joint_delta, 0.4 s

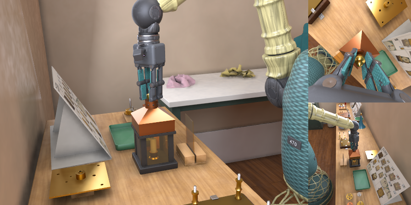R joints 167 3 16 107 -7 -61 164, 637 -104 231, 0 0 -100, 57 -82 0, 24. Torso joints 415. Camera 846 747 462, -24 -93 -28, -97 26 -4

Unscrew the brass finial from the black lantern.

R482550547499431488356476
